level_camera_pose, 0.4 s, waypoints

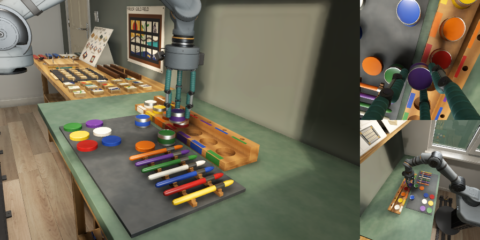R 7 269 817, -2 100 0, -4 0 100, 50. Base. Camera 1158, 2 34 94, 100 -5 0
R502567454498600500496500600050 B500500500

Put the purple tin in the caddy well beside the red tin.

R515572452500600500496500600040
